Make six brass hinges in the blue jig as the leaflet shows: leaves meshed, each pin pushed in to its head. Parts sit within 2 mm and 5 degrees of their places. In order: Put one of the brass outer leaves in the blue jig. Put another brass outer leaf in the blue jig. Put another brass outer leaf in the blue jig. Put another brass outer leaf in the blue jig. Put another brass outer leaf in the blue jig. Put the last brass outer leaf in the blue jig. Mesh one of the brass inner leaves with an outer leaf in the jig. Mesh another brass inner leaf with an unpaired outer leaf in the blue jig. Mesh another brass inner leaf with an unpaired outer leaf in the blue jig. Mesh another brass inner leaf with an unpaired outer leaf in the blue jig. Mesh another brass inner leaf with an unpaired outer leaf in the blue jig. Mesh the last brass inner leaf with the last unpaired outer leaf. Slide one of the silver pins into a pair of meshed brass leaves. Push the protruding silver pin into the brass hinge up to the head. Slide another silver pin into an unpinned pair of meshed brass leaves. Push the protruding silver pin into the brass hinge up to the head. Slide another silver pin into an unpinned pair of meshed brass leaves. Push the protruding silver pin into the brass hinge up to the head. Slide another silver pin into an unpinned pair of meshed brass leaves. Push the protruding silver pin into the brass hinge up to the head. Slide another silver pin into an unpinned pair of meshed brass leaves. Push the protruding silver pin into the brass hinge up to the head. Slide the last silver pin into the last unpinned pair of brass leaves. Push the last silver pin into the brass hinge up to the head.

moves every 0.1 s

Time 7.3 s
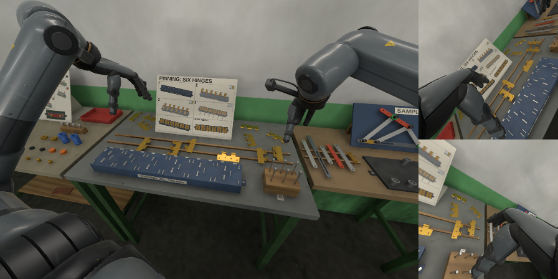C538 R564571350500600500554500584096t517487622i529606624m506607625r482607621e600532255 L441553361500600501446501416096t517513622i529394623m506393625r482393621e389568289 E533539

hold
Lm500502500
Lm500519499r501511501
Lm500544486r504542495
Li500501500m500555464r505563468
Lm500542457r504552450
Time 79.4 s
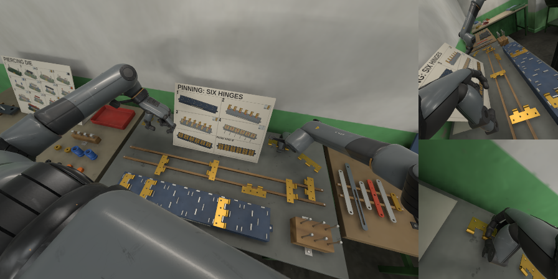C553 R588669358494600502550501587000t517534607i524553608m506544571r487540563e598566268 L452623350496598479400497509030t517485608i527422609m506456575r487460567e389574288 E526554

R500499500i500494497m500500498r500500499
R500497500t501507497r500501499
R499491498t501508497i499493496m500500499r500501499
R498483495500498500500
R494475490500494500500t502509496i499491494m500500499r500500499
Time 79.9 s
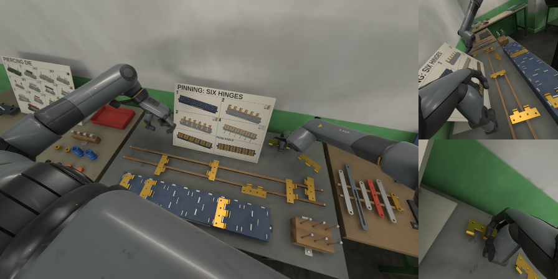C553 R588665357494600502549501587000t517536607i524553609m506544570r487541562e600563267 L452623350496598479400497509030t517485608i527422609m506456575r487460567e388574288 E526554

R491468483500490500500
R487466475501487500500t502510496i499489493m500500498r500500499
R484467470501484500500
R481472467500482501500t502511495i499488492r500500499
R481477467500481501500
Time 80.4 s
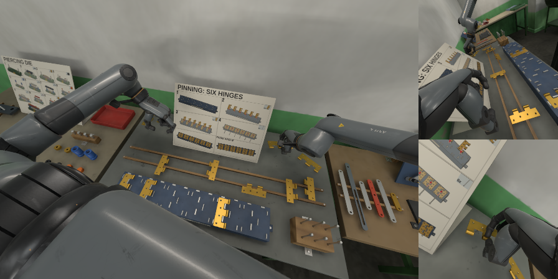C553 R580648343494600502523499597000t517536608i524553610m506544568r487541561e611548257 L452623350496598479400498509030t517485608i527422609m506456575r487460567e389574288 E526554

R481484467501481500500t503512494i499487491m500500499r500500498
R481490467501481500500
R481495466500481501500t503513494i499486490m500500499
R481497467500481501500t503514493i499486489r500501499
R481499466501481501500
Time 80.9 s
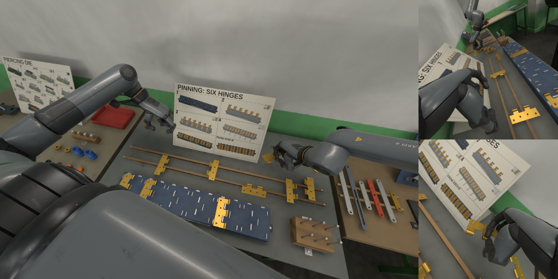C553 R570643327493600502492497600000t517536608i524553610m506544567r487542559e617541247 L452623350496598479400498509030t517485608i527422609m506456575r487460567e389574288 E526554

R482500467501481501500t503515492i499485488m500500499
R482501467500481501500e498481499
R482500467500482501500t504516492i499484487m500501498r500500499e494478505
R481500467500482501500
R481501467500481501500t504517491i499483486
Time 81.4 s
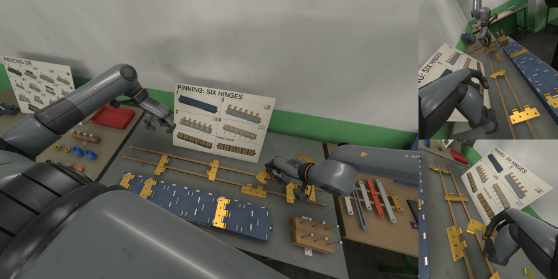C553 R559643308491600501455495589000t517536608i524553610m506545565r487542558e617532245 L452623350496598479400497509030t517485608i527422609m506456575r487460567e389574288 E526554

R481502467500481501500
R481502467500482502500t504518490i499482485m500500499r500500499
R482504467500482501500
R482506468500481501500
R482509468500481501500
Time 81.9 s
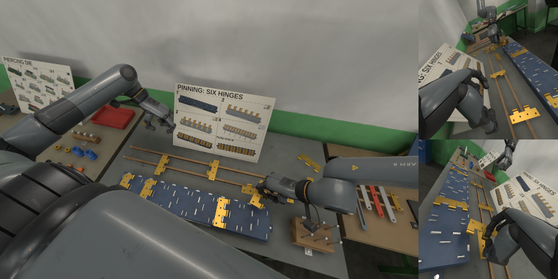C553 R549645291489599499427493568000t517536608i524553610m506545564r487542557e612525251 L452623350496598479400497509030t517485608i527422609m506456575r487460567e388574288 E526554

R481511468500482501500
R482513469500483501500
R485514472500484502500
R488512478500488501500
R492508486500492500500
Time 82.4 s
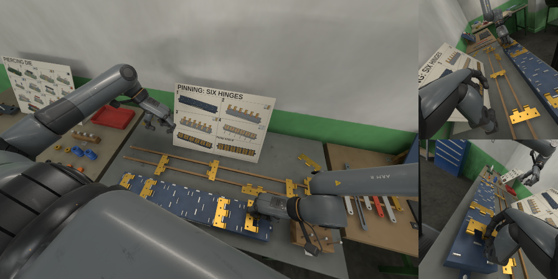C553 R542652277488599496412491548000t517536608i524553610m506545564r487542557e609530257 L452623350496598479400497509030t517485608i527422609m506456575r487460567e389574288 E526554

R495505492500496501500
hold
R500500500500500500500
hold
hold
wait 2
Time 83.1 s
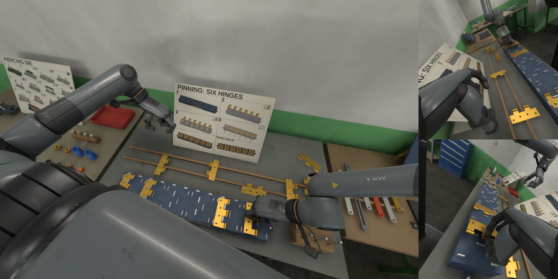C553 R540653275488599496411491544000t517536608i524553610m506545564r487542557e609531258 L452623350496598479400497509030t517485608i527422609m506456575r487460567e389574288 E526554

Rt504518491i498481484r500501500
hold
hold
R499502499
R499504498501502500500
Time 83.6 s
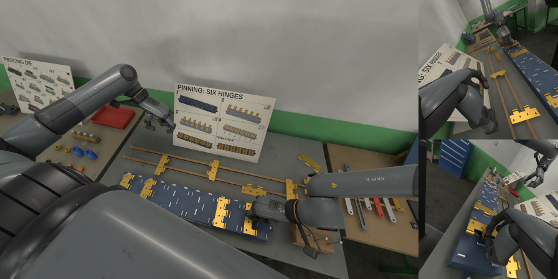C553 R540654275488599496411491545000t517536608i524553610m506545564r486543557e609532258 L452623350496598479400497509030t517485608i527422609m506456575r487460567e389574288 E526554

R499506498
R500506498501501500500
R500504499
R500503500
hold
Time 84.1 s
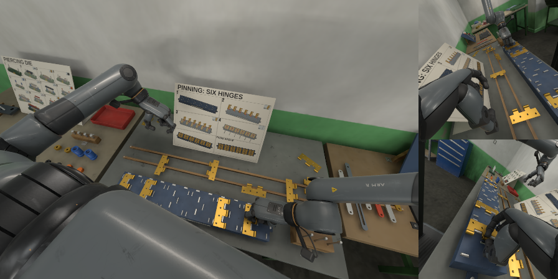C553 R540656275488599497412490546000t517536608i524553610m506545564r486543557e612536255 L452623350496598479400497509030t517485608i527422609m506456575r487460567e388574288 E526554

hold
hold
R500500500500501500500
R500501500
R500501500500500499500
R500501500501500499500
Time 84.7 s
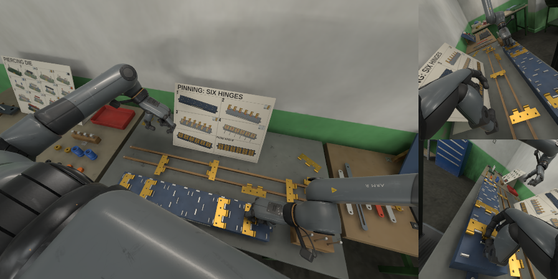C553 R540656275488599498412491546000t516536608i524553610m506545564r486543557e612537255 L452623350496598479400497509030t517485608i527422609m506456575r487460567e388574288 E526554

hold
hold
R500501500t504513494i499485488
Rt501505498i499494496
Rt500499500i500501500
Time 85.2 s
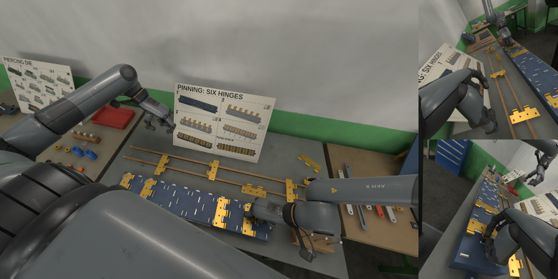C553 R540656275489599498412491547000t516536608i524553610m506545564r486543557e613537254 L452623350496598479400497509030t517485608i527422609m506456575r487460567e389574288 E526554

Rt500498500
Rt500497500i500502500
Ri500502500
Rt500493501i501507499m500500502r500499501
Rt501491502i501508500m500499505r500499505
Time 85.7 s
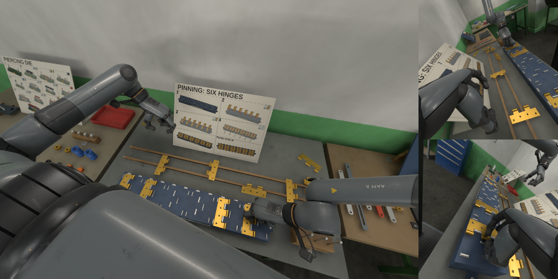C553 R540656275489599498412491547003t517532607i525558609m506545565r486543557e613537254 L452623350496598479400497509030t517485608i527422609m506456575r487460567e389574288 E526554

Rt501491501i501506499m500498507
Rm500499507r500499505
Rm500500506r500499505
Rt500502500r500499504
Rt500505499r500499503
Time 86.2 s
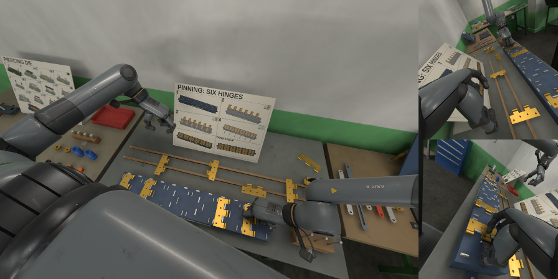C553 R540657275489599498412491547011t517526608i525563609m506544574r487541565e612537254 L452623350496598479400497509030t517485608i527422609m506456575r487460567e388574288 E526554

Rm500500501
Rt500503500
Rt500499500r500500501
R499497500t501503499i500497499r500500499
R500494500500501499500m500500498r500500498
R503490501500502499500t501504499i500496499m500500497r500500497
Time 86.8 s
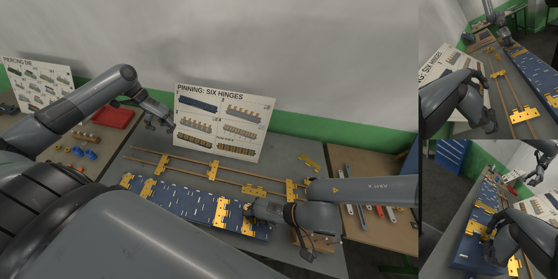C553 R540655275489599498412491547005t518530607i525560608m506544574r487540565e613536254 L452623350496598479400497509030t517485608i527422609m506456575r487460567e389574288 E526554

R506486503500504500500t499500501i500501501m500500501r500500501
R510484508499508500500t500501500i500499500m500500501
R515485511499513500500t499499501i500502501m500500502
R520487514499516500500r500500501
R523489516500518499500i500502501
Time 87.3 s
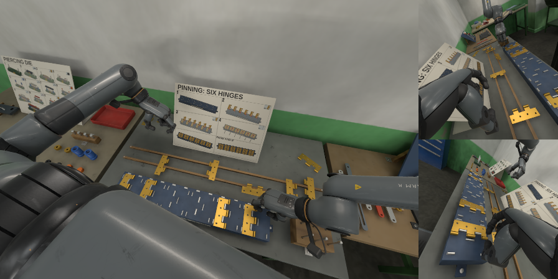C553 R548647280489599500424492565005t517531608i525561609m506544575r487540566e616530245 L452623350496598479400498509030t517485608i527422609m506456575r487460567e389574288 E526554

R524491517500518499500
R524493516499518500500
R524494517499519500500
R523495518500519499500
R523497517500519499500e509515472
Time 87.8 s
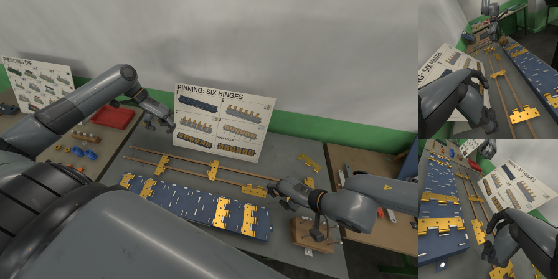C553 R559644289491600501448494585005t517531608i525562609m506544575r487540567e622533229 L452623350496598479400498509030t517485608i527422609m506456575r487460567e389574288 E526554

R524498516500518499500e506515477
R524498518500519500500e505517479
R525500517499519500500e504515483
R524500517499519500500
R524500517500519499500
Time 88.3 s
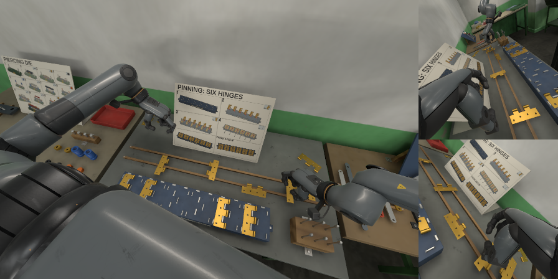C553 R574644299492600503484496599005t517531608i525562609m506544575r487540567e624540220 L452623350496598479400497509030t517485608i527422609m506456575r487460567e388574288 E526554

R524499518500518499500
R523499517500518500500
R523500517499518500500
R523500517499519500500
R524500518499519500500
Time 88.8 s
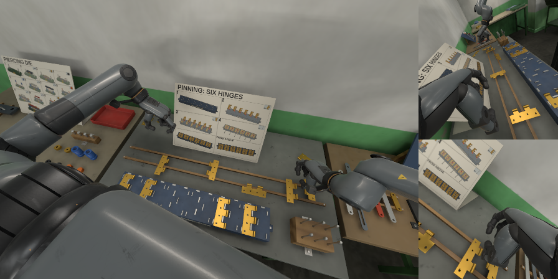C553 R585644307493600504515497599005t517531608i525562609m506544575r487540567e625544220 L452623350496598479400497509030t517485608i527422609m506456575r487460567e389574288 E526554

R523500517500519500500
R523501517500519499500
R524502517499519499500
R524504517499518500500
R523507517499518500500
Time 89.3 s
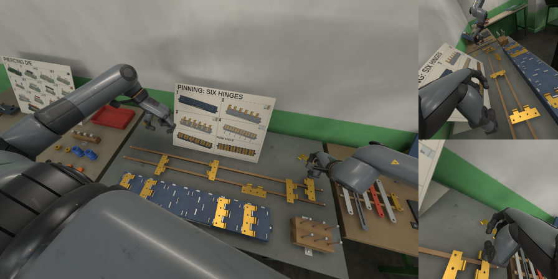C553 R600645317494600504551499586005t517531608i525562609m506544575r487540567e624549226 L452623350496598479400497509030t517485608i527422609m506456575r487460567e389574288 E526554

R523510517500519500500
R524512517500519500500
R524516517499519500500
R523518517499518500500
R521518516500516500500
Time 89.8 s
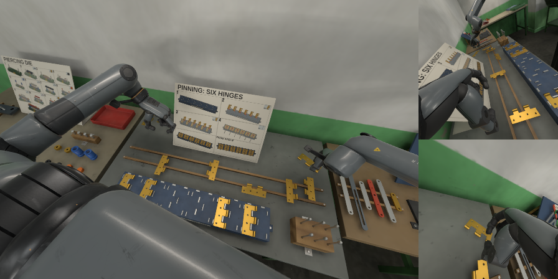C553 R611652325495600505575501566005t517531608i525562609m506544575r487540567e621557235 L452623350496598480400497509030t517485608i527422609m506456575r487460567e389574288 E526554

R518517513500514500500
R512513509500510500500
R508508505500506500500
R504503503501503500500
R501501501
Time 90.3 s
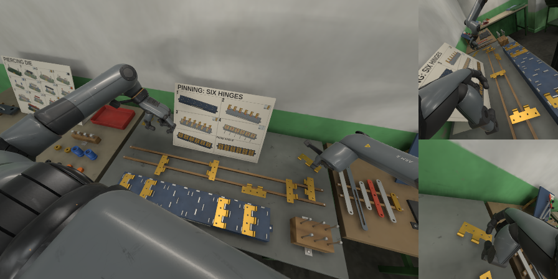C553 R617658329495600505585501553005t517531608i525562609m506544575r487540567e618562241 L452623350496598479400497509030t517485608i527422609m506456575r487460567e389574288 E526554

hold
hold
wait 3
R498506502
R497512505
R496518506499500500500
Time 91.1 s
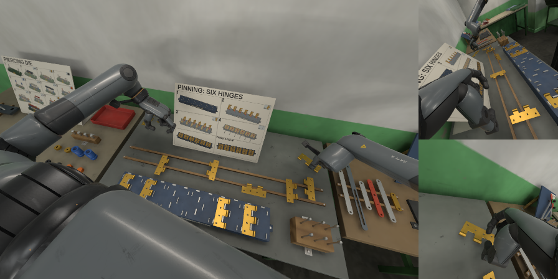C553 R617661331495600506585501553005t517531608i525562609m506544575r487540567e617564243 L452623350496598479400497509030t517485608i527422609m506456575r487460567e389574288 E526554

R496520506
R497518504
R499512502
R500506500
R500503499
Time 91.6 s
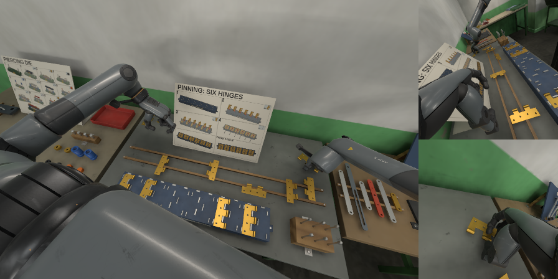C553 R616668332495600505585501553005t517531608i525562609m506544575r487540567e614568246 L452623350496598479400497509030t517485608i527422609m506456575r487460567e389574288 E526554

hold
R500501500
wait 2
Rt500504500i500498500
Rt500506500i499495500
hold
Ri499495500
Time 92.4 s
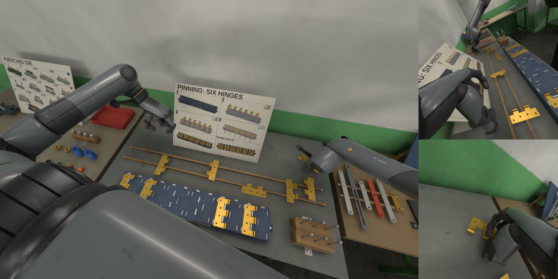C553 R615669332495600505585501553000t517535608i525557609m506544575r487540567e614569246 L452623350496598479400497509030t517485608i527422609m506456575r487460567e389574288 E526554

Rt500498499i499496500
Ri499495500
Rt501503498i500498498
Ri500499499m500500499r500500499
Rt501506499i500499499m500500498r500500498
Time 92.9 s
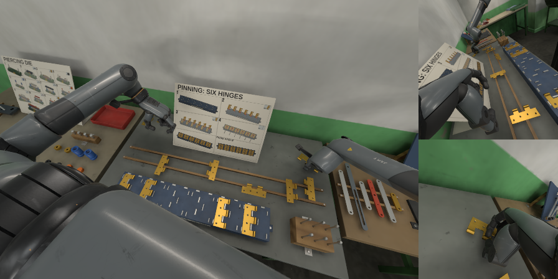C553 R615669332495600505585501553000t517535607i525554608m506544574r487540566e614569246 L452623350496598479400497509030t517485608i527422609m506456575r487460567e388574288 E526554

Ri500497499m500500497r500500497
Rt501505498i500496498
Rt501506498i500495498m500500498r500501498
Ri500495497m500500498
R500500500
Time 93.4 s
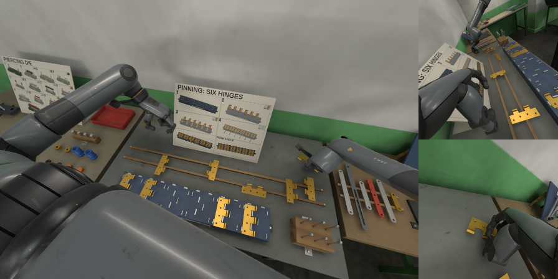C553 R616669332495600505585501553000t517536607i525554609m506544571r487541563e614569246 L452623350496598479400497509030t517485608i527422609m506456575r487460567e389574288 E526554

R500498500t501508497i499493496r500500499
R500494499
R496486499500499500500t501509496i499492495m500500499r500500498
R491477497500497500500i499490494m500500498
R482469495500493500500
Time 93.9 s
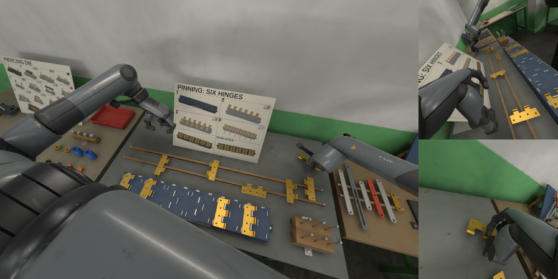C553 R613663332495600505584501554000t517537607i525554609m506544569r487541561e616565244 L452623350496598479400497509030t517485608i527422609m506456575r487460567e388574288 E526554

R474465492500489499500t502510495i499489493
R466466490500485499500
R460469488501483500500t503511495i499488492m500501499r500500499
R456475487501482500500e505481493
R454482487500481500500t503512494i499487491m500500499e503487496
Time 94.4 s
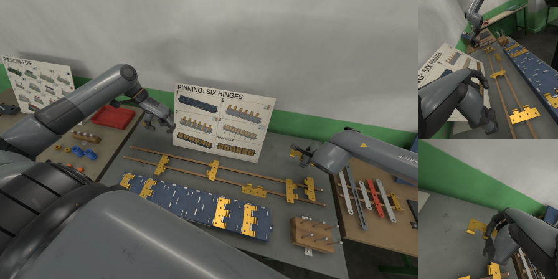C553 R597648327495600505569499572000t517537607i525554609m506544568r487541560e620554238 L452623350496598479400497509030t517485608i527422609m506456575r487460567e389574288 E526554

R454490487500481500500e501493499
R453495487501480500500t503514493i499486490m500500499r500501499
R453498487501480500500
R453500487500481500500
R453500487501481500500t503515492i499484488m500500499r500500499
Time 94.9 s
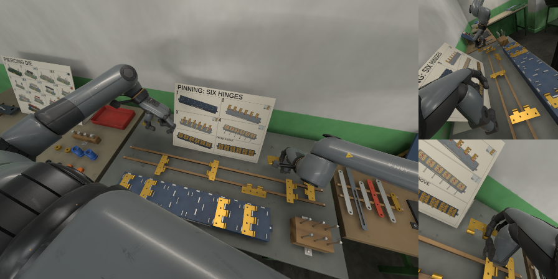C553 R572644321494600505539498592000t517537607i525554609m506544566r487542559e620553240 L452623350496598479400497509030t517485608i527422609m506456575r487460567e389574288 E526554

R454499487501480501500
R454500486501480501500t504516491m500500498r500500499
R454500486501481500500t504517491i499483487
R454500487501481500500
R454500487501481501500t504518490i499482486r500501499
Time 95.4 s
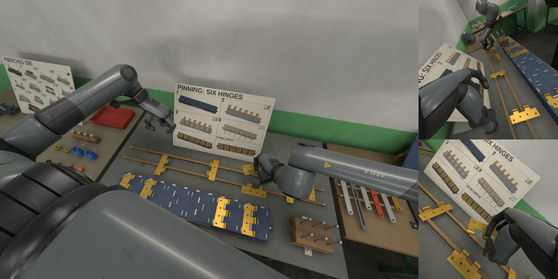C553 R547644314493600504504496600000t516537607i525554609m506544564r487542558e617556246 L452623350496598479400497509030t517485608i527422609m506456575r487460567e389574288 E526554

R454500487501481501500
R454499487501480501500
R454499487500480501500
R454500487500481500500
R454500487501481501500
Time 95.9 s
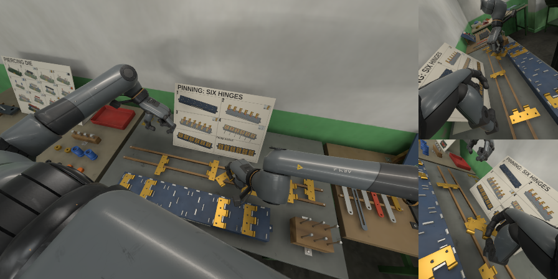C553 R522644307491600502468495595000t516537607i525554609m506544564r486543557e610558258 L452623350496598479400497509030t517485608i527422609m506456575r487460567e389574288 E526554

R454500487501481501500
R454500487501481501500
R454501486500481501500
R454502487500480501500
R454504487501480501500
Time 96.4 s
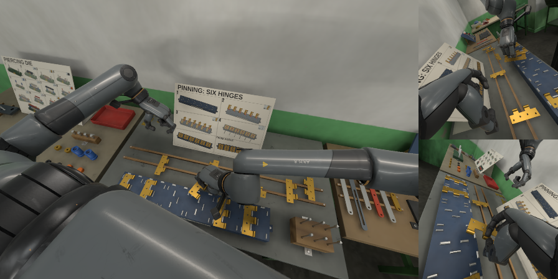C553 R494645300489599499434493575000t516537607i525554609m506544564r486543557e595559272 L452623350496598479400497509030t517485608i527422609m506456575r487460567e389574288 E526554

R454509487501481502500
R455513487500482502500
R459515488500483501500
R465515490500485501500
R475511494500489501500
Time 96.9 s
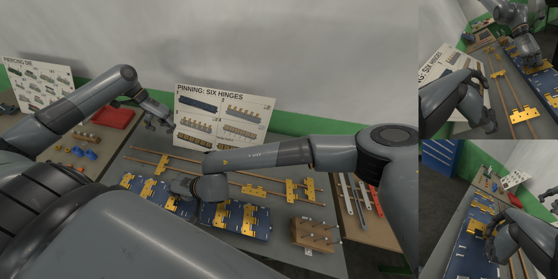C553 R472651293488599496413492549000t516537607i525554609m506544564r486543557e574559283 L452623350496598479400497509030t517485608i527422609m506456575r487460567e389574288 E526554

R485507496500494501500
R494503498
R499501499
hold
Rt504517491i499481485m500501499r500500499
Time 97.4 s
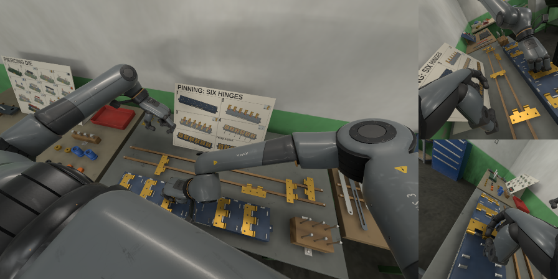C553 R467653292488599496411491545000t516537607i525554609m506544564r486543557e568558285 L452623350496598479400497509030t517485608i527422609m506456575r487460567e388574288 E526554

R500500500500499500500
hold
hold
hold
R501501501500501499500
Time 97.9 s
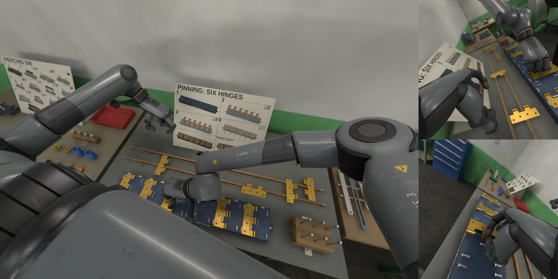C553 R467653292488599496411491544000t516537608i525554609m506545563r486543556e568558285 L452623350496598479400497509030t517485608i527422609m506456575r487460567e389574288 E526554

R501504503500502499500
R500506503500502499500
R500506502500501499500
R500505501
R500503500
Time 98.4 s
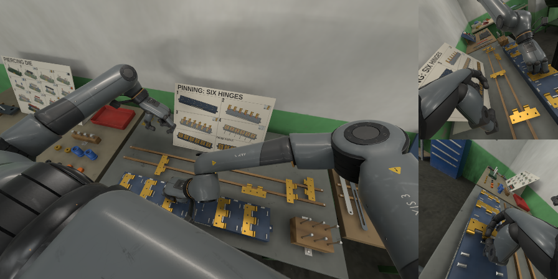C553 R468656293490599496411493546000t516537608i525554609m506545563r486543556e567560285 L452623350496598479400497509030t517485608i527422609m506456575r487460567e389574288 E526554

hold
hold
Rt503513494i499485489
Rt501505498i499495497
Rt500499500i500501500
Rt500498500
